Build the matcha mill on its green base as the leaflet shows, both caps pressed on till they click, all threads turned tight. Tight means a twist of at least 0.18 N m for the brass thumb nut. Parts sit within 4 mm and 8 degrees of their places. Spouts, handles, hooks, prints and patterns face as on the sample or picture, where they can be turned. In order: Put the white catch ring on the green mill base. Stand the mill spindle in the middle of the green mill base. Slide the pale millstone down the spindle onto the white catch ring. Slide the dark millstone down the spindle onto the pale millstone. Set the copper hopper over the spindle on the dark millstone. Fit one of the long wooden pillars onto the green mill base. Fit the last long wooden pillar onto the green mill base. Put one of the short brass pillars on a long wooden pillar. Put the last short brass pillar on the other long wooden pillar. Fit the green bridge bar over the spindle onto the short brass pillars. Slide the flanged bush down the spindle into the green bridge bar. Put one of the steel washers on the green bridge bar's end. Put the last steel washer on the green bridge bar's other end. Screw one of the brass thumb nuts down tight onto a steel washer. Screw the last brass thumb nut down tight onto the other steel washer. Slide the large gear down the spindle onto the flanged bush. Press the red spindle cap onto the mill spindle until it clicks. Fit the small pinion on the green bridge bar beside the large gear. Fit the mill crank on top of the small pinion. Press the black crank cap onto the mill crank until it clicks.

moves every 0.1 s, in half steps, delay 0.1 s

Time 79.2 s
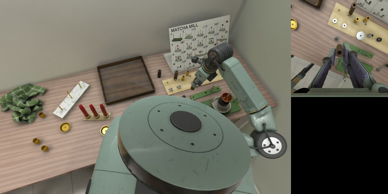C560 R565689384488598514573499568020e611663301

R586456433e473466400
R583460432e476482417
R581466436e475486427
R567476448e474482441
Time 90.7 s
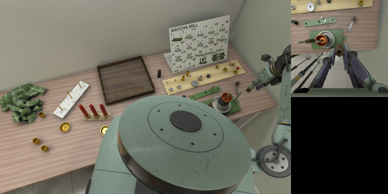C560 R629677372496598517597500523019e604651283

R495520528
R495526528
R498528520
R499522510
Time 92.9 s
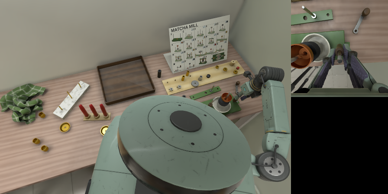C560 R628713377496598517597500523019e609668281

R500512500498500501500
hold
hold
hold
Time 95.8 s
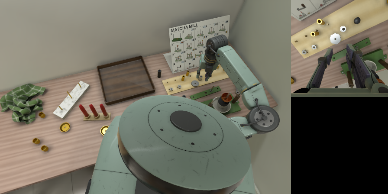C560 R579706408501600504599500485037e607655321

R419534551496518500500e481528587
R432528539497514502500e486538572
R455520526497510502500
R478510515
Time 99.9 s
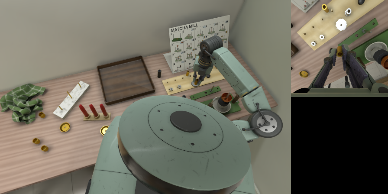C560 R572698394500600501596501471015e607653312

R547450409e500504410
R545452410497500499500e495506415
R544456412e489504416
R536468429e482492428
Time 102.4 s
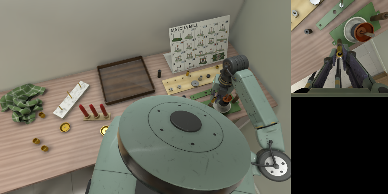C560 R588698367500600500596500471015e606657281

R499524498
R500516500
R500508500
hold
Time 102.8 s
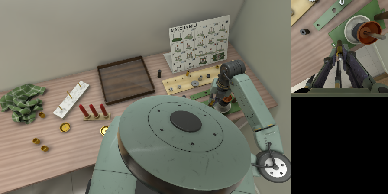C560 R588703367500600500596500471015e607660280

hold
R500500500500500500510
hold
hold
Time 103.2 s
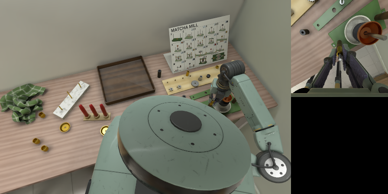C560 R588704367500600500596500471016e607660280

hold
hold
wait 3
R500482500
R500458500
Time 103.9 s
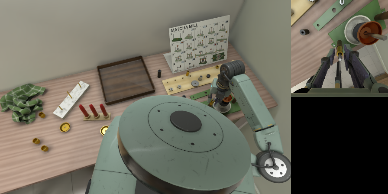C560 R588704367500600500596500471025e607660280

R499430503
R494420513500504500512
R483450547503512498500
R471492579505518497500e507480572
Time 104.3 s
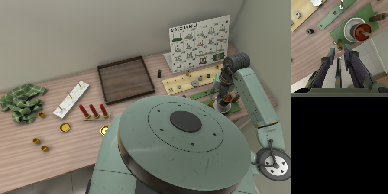C560 R587691368500600500595500470025e605654282

R466528591506522499500e517508587
R465540592508522498500e515514586
R465542589507522496500
R466542591509522495500
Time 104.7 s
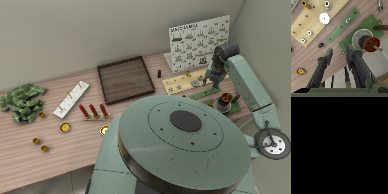C560 R581694385502600504590500457037e607653299

R467544592509524495500e495500584
R467546592510524497500e500526592
R466544591508522498500e496532594
R466546591507522496500e487520590
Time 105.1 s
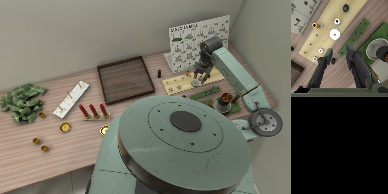C560 R575702404506600508582499443037e607654317

R465544589508522493500e478508586
R468542585508520493500
R474534568507516496500
R483524547505512497500
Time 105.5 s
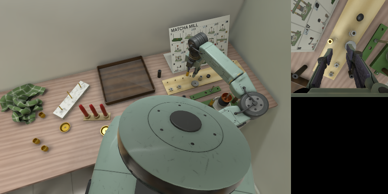C560 R569710420510599510574499432037e603656336

R492512523
R498504508
hold
hold
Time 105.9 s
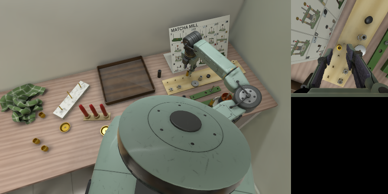C560 R566714428513598512569500427037e601657342

R500516500
R499530498501500502500
R499538498
R500534500
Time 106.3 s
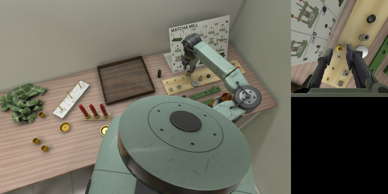C560 R566718428512599512569500427037e601659342

R500528500
R500522500
R500512500
hold
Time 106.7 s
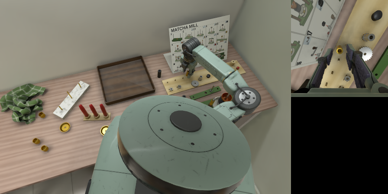C560 R566724428512599512569500427037e602661342

hold
R500500500500500500474
hold
hold
hold
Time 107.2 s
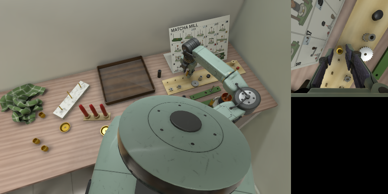C560 R566724428512599512569500427029e602662342

hold
hold
hold
R500500500500500500493
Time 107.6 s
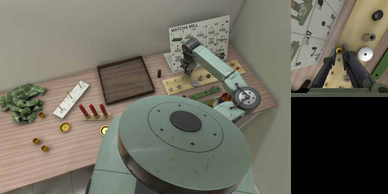C560 R566724428512599512569500427017e602662342

R500500500500500500504
hold
hold
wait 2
R500478500
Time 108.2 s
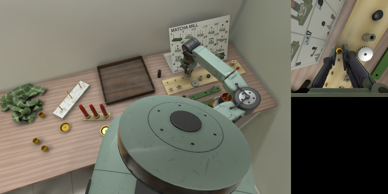C560 R566724428512599512569500427016e602662342

R503456498
R517434486500504500500
R533428470500506500500
R555434450500510500500
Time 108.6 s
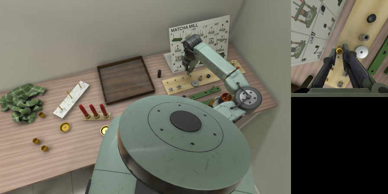C560 R567716427512599512568500427016e602658340

R570450437500514500500
R579458429498514501500
R578460430497514499500
R576460431499514498500
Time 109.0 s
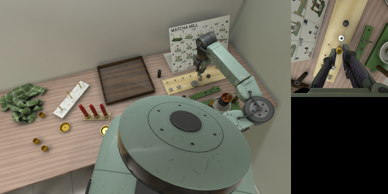C560 R578706417513598512562501422016e605653324

R576460431499514498500
R578458430498514501500e506498425
R578458430498514501500
R576460431500514500500
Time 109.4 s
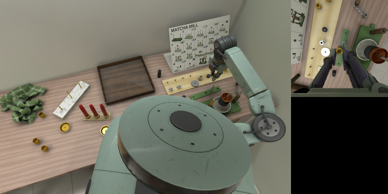C560 R596696400514598510553501415016e607651307

R574460432499514498500e499504438
R576460431499514498500e500510447
R573462435497514499500
R558470448498510501500
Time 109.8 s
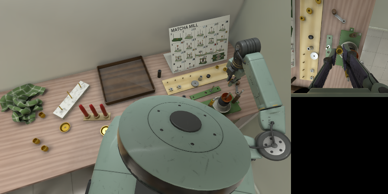C560 R612687385515598508545501410016e606652294

R541476463499508498500
R521488481
hold
hold
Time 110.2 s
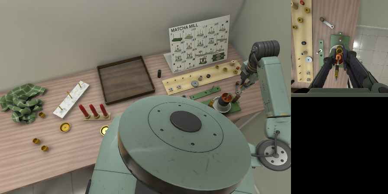C560 R621682377516598507539500408016e605651288

hold
R512510505
R526520508
R527528510
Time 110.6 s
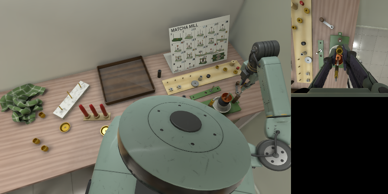C560 R621683377517598507539500408016e605652288

R518528508501500502500
R509522504
R503516501500500500500
R499510498
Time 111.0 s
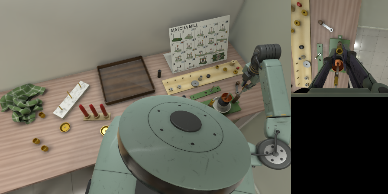C560 R626689379515599507539500408016e607655289

hold
hold
hold
R500514500
R500530500
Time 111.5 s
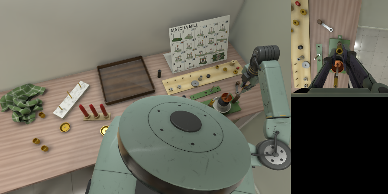C560 R625690379516599507539500408016e607655289

R500544500
R500548500
R500546500
R501534502
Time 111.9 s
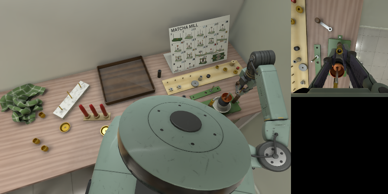C560 R626698379516599507539500408016e608659287

R500524500
R500516500
R500510500
hold
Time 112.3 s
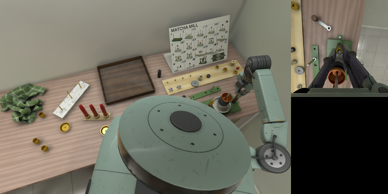C560 R626703379516599507539500408016e609661287

hold
R500500500500500500510
R500500500500500500509
hold
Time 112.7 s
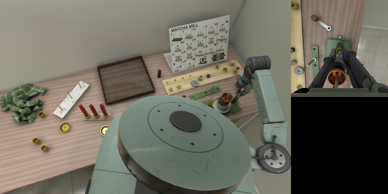C560 R626704379516599507539500408016e609662286

hold
hold
hold
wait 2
R500480500
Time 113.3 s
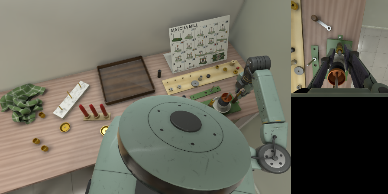C560 R626704379516599507539500408025e609662286

R500458500
R497430502
R487418505498500501527
R457434522497502506500
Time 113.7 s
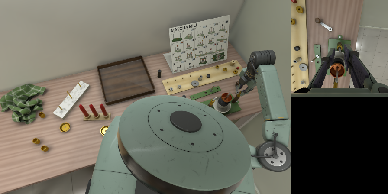C560 R625694379516599507539500408025e608658287

R428466539494502510500
R410496549494504513500
R409514547495504512500
R422542537496502509500
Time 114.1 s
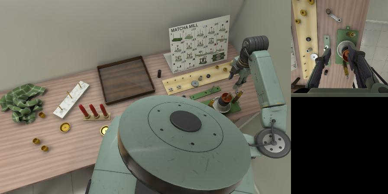C560 R613687386510599504538500407046e606651297

R434566533496502509500
R440580532496502509500e515538535
R445578529498502508500
R456562523499500507500
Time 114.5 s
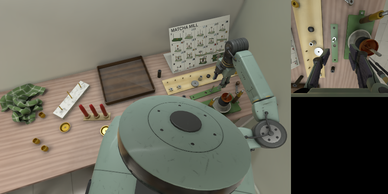C560 R598699393503600500536499407052e608655305

R471542514
R483520507499500503500
hold
R500500500
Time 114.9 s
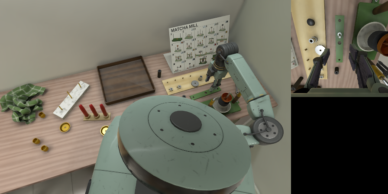C560 R591709397500600499536499407052e610659310

hold
hold
hold
R500518500
R502540499
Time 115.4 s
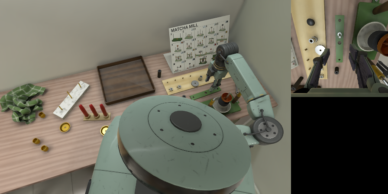C560 R591709397500600499536500407052e610659310

R502566499
R500578500502502499500
R498574501
R500558500
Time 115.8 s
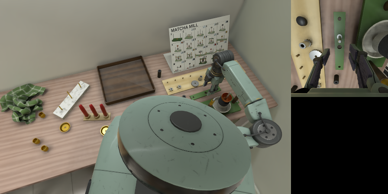C560 R591722397500600500535500406052e611665309

R500542500
R500528500
R500514500
hold
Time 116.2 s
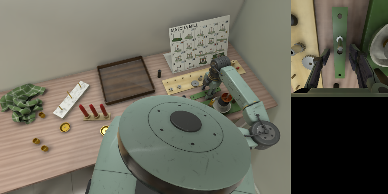C560 R591730397500600500535500406052e612669309

hold
R500498500500500500471
hold
R500500500
hold
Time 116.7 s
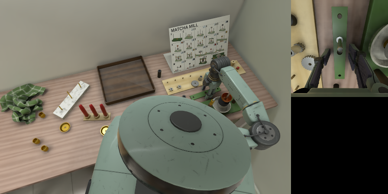C560 R592730397500600500535500406046e612669309

hold
hold
hold
hold
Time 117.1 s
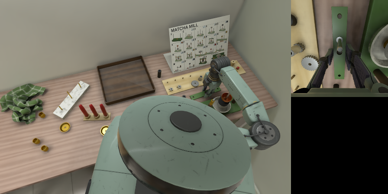C560 R592731397500600500535500406032e612669309

hold
hold
R500480500
R502458499
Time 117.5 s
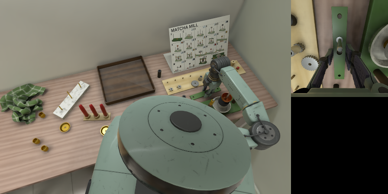C560 R592730397500600500535500406032e612669309

R511428491
R521410484
R531400478501502502500
R536404475501504502500e491468473
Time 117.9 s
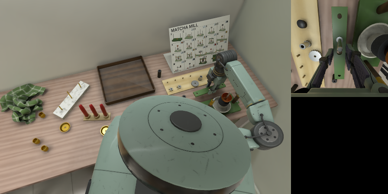C560 R594715395500600500535500406032e611663307

R538408474498504501500e490470478
R539406471497504499500
R542410469499504498500
R544416468500504500500
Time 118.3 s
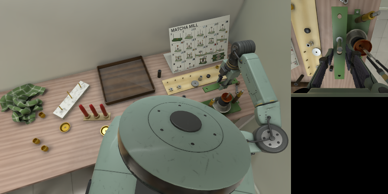C560 R601698389499600500533500405032e609656301

R536434475500504500500
R526456481
R511478491
R505492497
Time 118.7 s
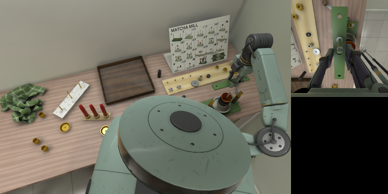C560 R609684384500600500530500405032e606651298

R500498500500500500500
R500500500
R499500498
R499506487
R496510472
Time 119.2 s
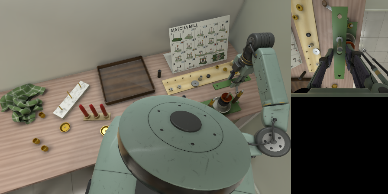C560 R609683383500600500530500405032e606650298

R496516456
R495522450
R495526464
R496524481
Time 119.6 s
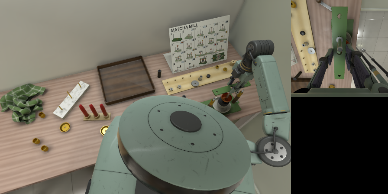C560 R608687376500600501530501405032e606652289

R498518497498500501500
R500516500
R500512500
R500510500
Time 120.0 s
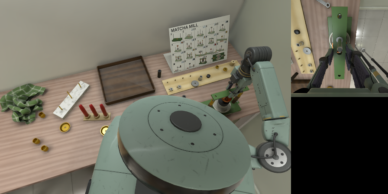C560 R608691373500600500530500405032e606655287

R500510500
R500510500
R500508500
R500508500
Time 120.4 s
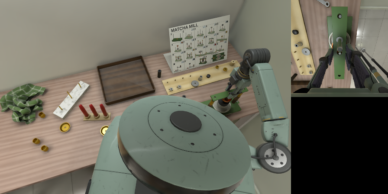C560 R608694373500600500530500405032e606656286

hold
hold
hold
R500500500
R500504500
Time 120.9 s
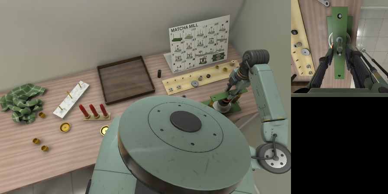C560 R608695373500600500530500405032e607656286

R500508500
R500512500
R500512500
R500510500
